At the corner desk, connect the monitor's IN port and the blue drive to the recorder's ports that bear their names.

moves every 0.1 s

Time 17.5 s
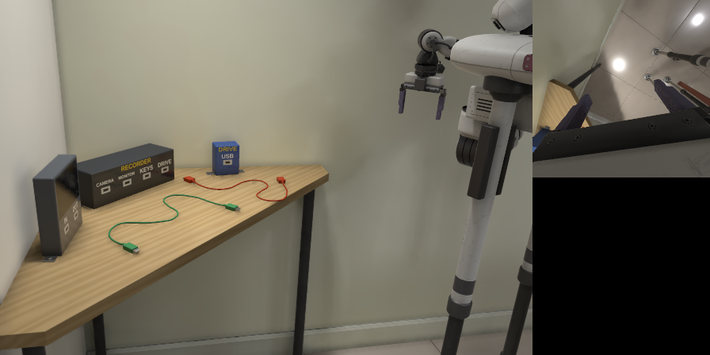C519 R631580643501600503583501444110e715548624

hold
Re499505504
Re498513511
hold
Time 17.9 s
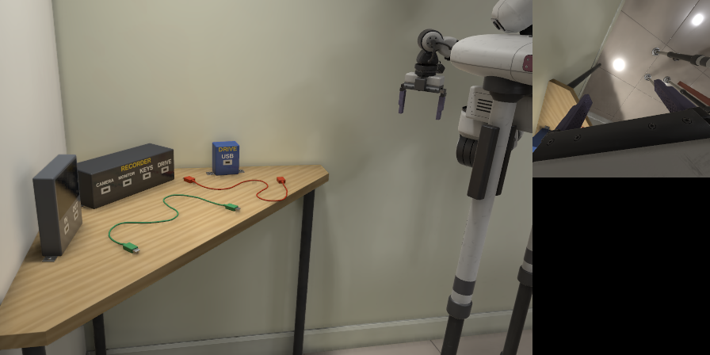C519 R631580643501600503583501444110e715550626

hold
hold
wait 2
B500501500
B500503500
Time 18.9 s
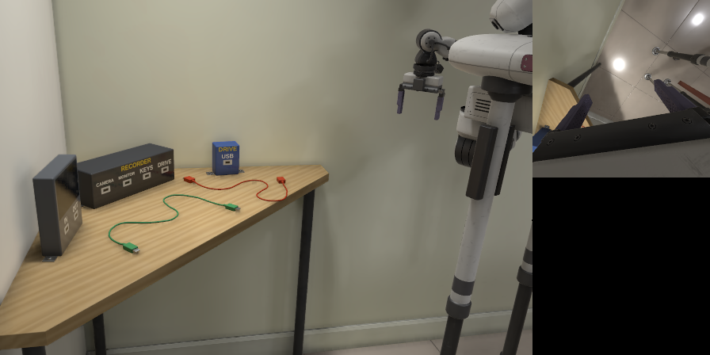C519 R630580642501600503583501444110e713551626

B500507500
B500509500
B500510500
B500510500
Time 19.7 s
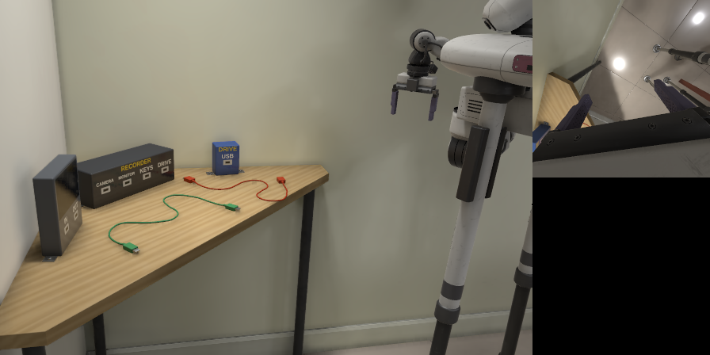C519 R623580638501600503583501444110e707551622

B500512500
B500512500
B500511500
B500511500
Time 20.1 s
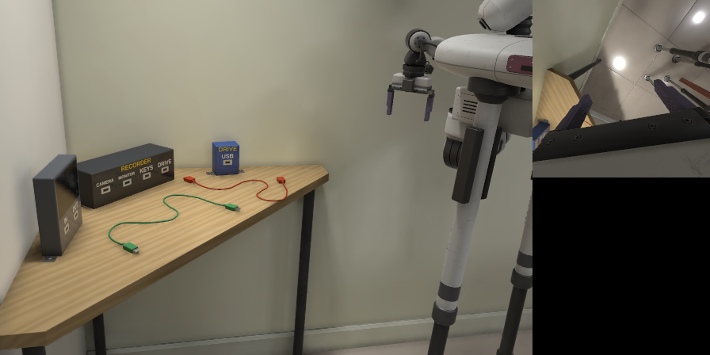C519 R619580635501600503583501444110e703551619

B500511500
B500511500
B500511500
B500510500
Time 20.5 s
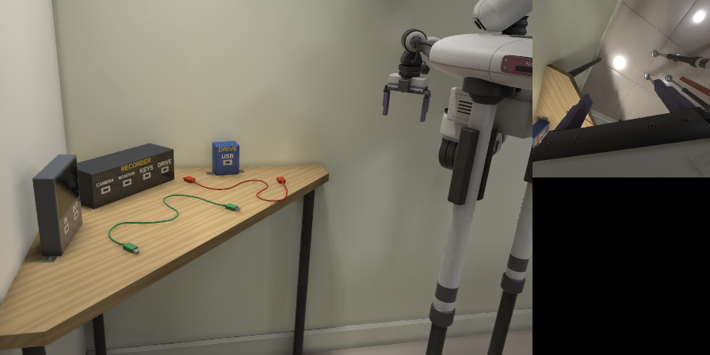C519 R616580633501600503583501444110e699551617

B500509500
B500508500
B500508500
B500507500
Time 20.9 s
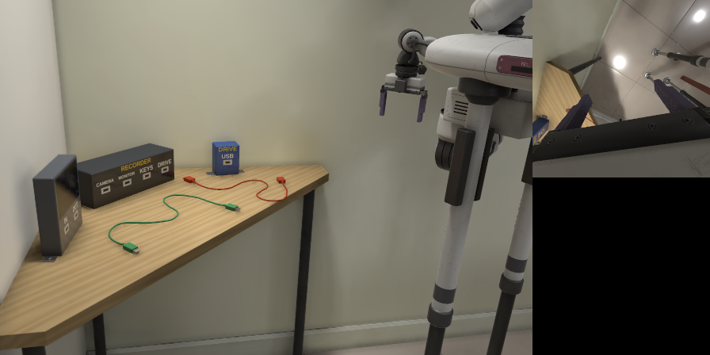C519 R613580631501600503583501444110e696551615

B500506500
B500505500
B500504500
hold
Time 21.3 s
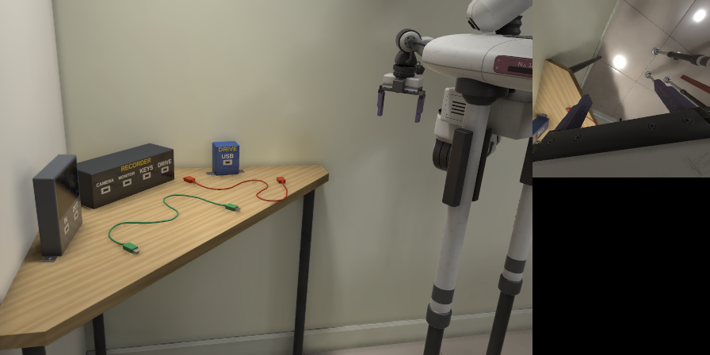C519 R611580630501600503583501444110e694551614

hold
hold
hold
hold
hold
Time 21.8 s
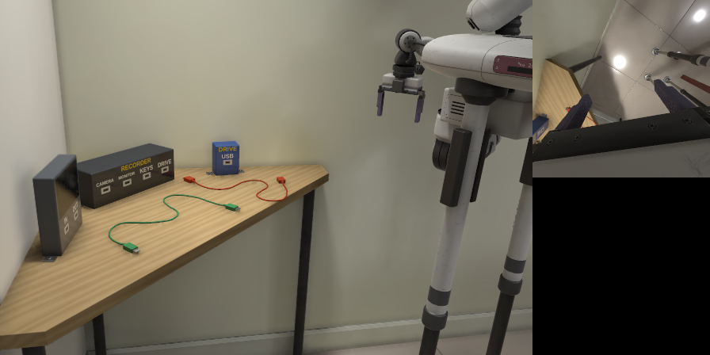C519 R611580630501600503583501444110e694551614

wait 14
B500501500
B502505500
B505512500
B508520500
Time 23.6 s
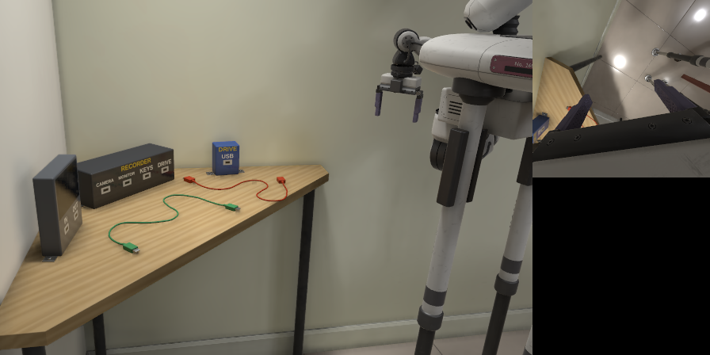C519 R608580629501600503583501444110e692551613

B511527500
B513532500
B515537500
B516541500
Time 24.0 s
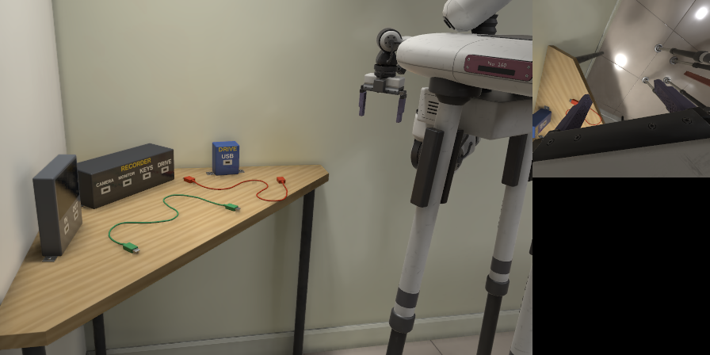C519 R594580626501600503583501444110e680551611

B518543500
B518544500
B518543499
B516542499
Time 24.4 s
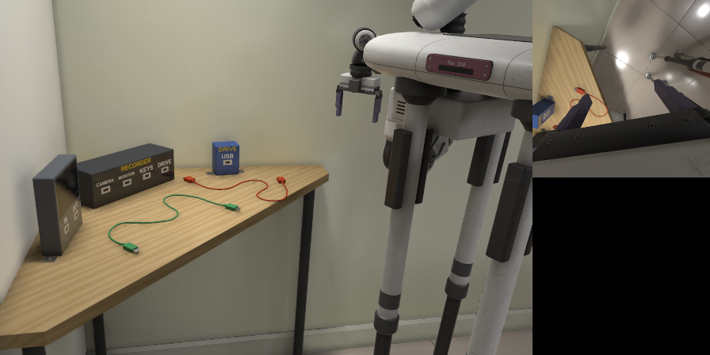C519 R575580623501600503583501444110e661551607

B515538500
B514534500
B512528500
B509522500
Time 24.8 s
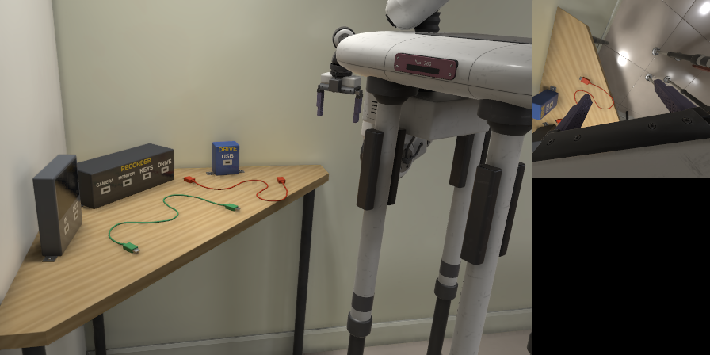C519 R561580621501600503583501444110e646551605

B506515500
B503508500
hold
hold
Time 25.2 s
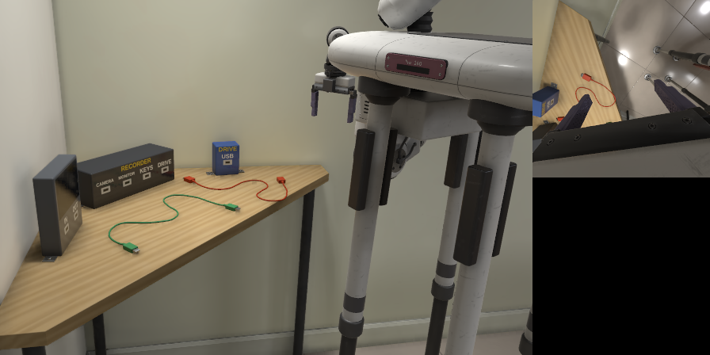C519 R558580620501600503583501444110e642551604

hold
hold
R495502497500496500500
R490503493501491500487
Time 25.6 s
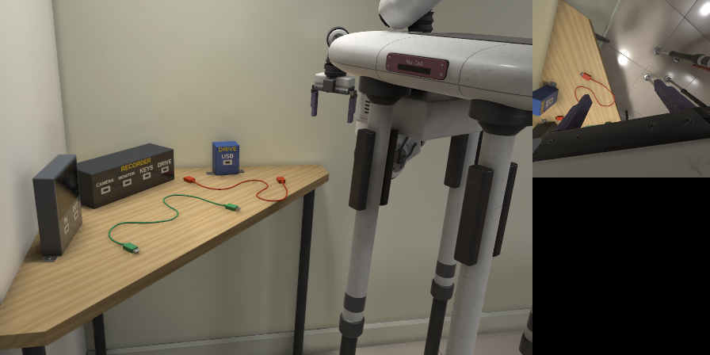C519 R557580619501600503585501447110e642551604

R484505488501485499500
R481506486501481499474
R479507485501479499500
R479508485501479500464
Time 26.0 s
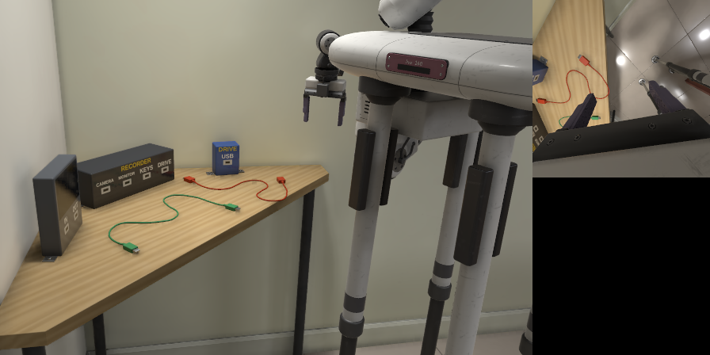C519 R550583614501600506595500470086e636551610

R479507484502480500500
R478507484502480500480
R478507484501479500500
R478507485501479500487e476505519
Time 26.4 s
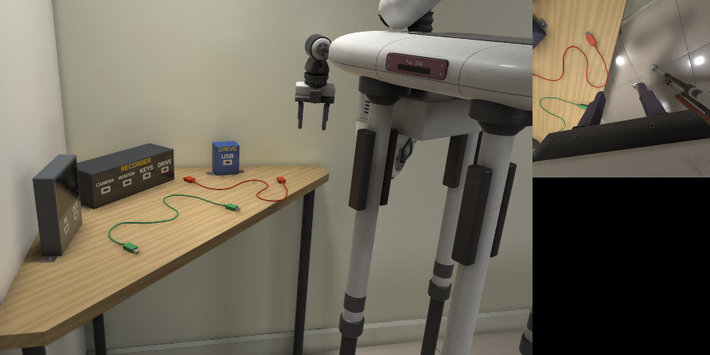C519 R541586607500600507600501498051e628552616

R479507485501479500500e476506518
R478507485502480500500e475504517
R478507484501480500500
R478507484501480501500
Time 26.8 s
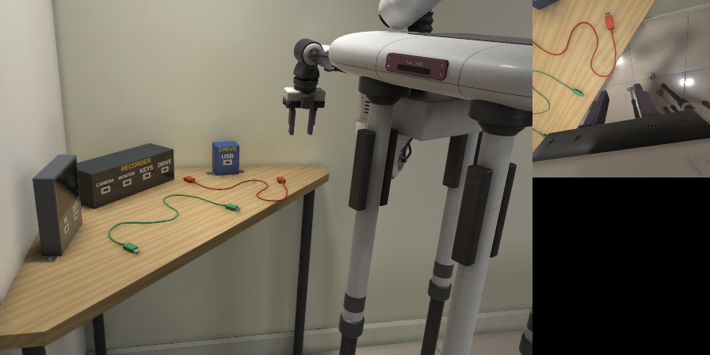C519 R532588601497600509596500527046e618553623

R478508484501479501500
R478507484502479501500
R478507484502479501500
R478507485501480501500
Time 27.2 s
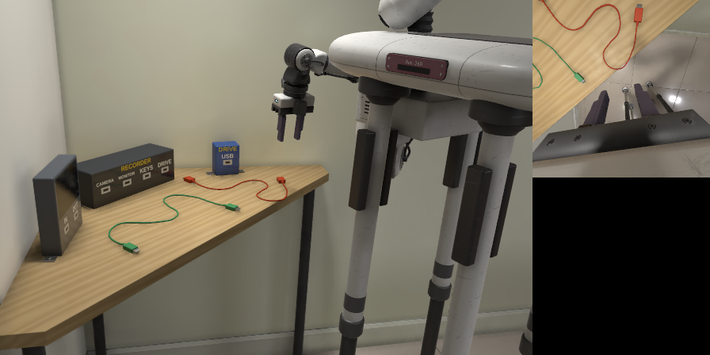C519 R524591594493599510585500553046e607554628

R478507484501480501500
R478507484501480501500
R478507484501479501500
R478507484501479501500e470509509
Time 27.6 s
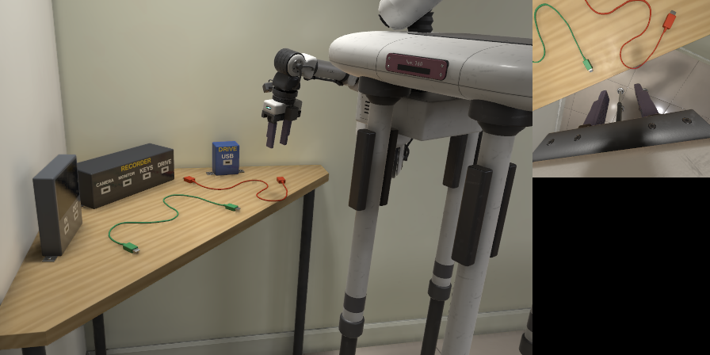C519 R515594588490599509566500575046e596556631

R478507484501479502500
R478507483501480502500
R478506484500480502500
R478506483500480501500
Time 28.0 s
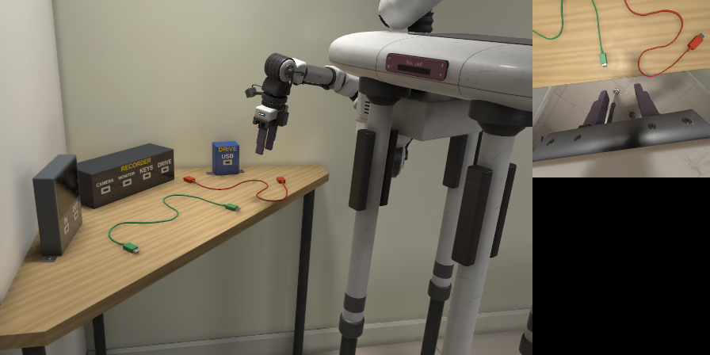C519 R506597581485599506542501591046e584559633

R478507484500479501500
R478507483501479502500
R477507483501479502500
R478507483500480502500
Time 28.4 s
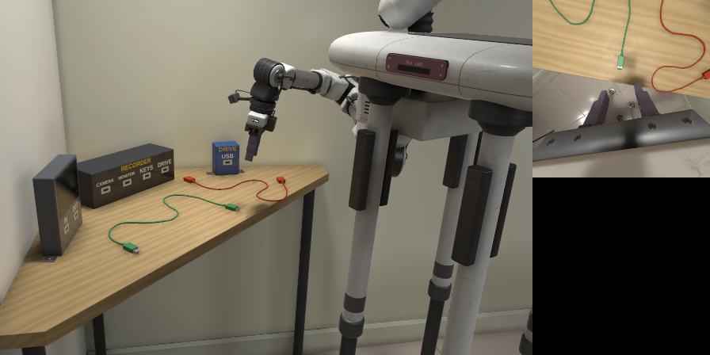C519 R497600574483598503514500599046e572561634

R478507484500480502500
R478506484500480502500
R478506483500479502500e472513498
R478507483500479502500
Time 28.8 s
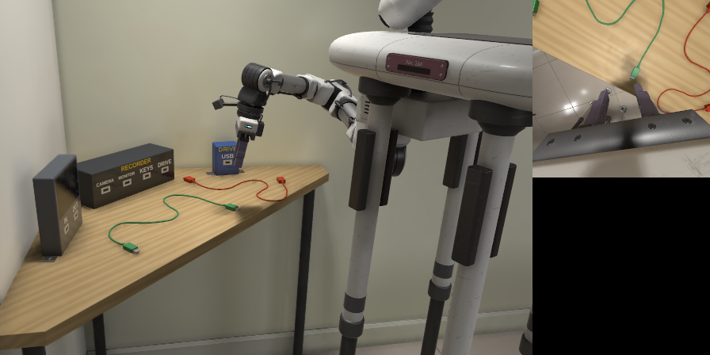C519 R488602567480598497486500599046e561565633

R479508483499479502500
R479507483499480502500
R479506483499480502500
R478506483500480501500
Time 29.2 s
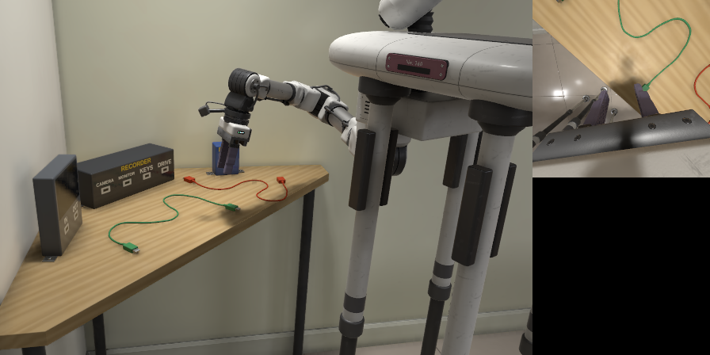C519 R480605560480598490459500591046e551570631

R478507483500479501500
R479507482499479502500
R480507483499479502500
R479506483499480502500
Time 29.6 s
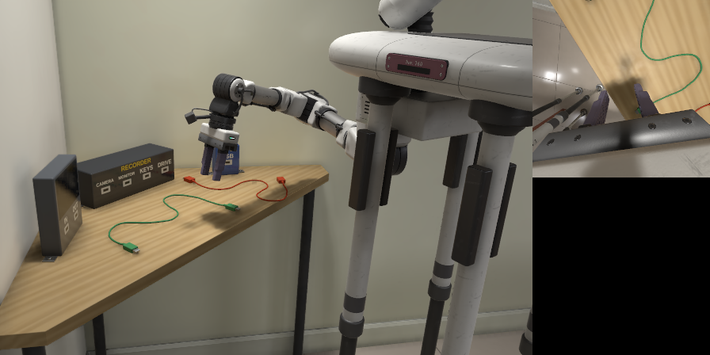C519 R472608553482597484434500575046e542574628

R479506483499480501500
R479507483498480501500
R479507483498479501500
R479507483499479502500
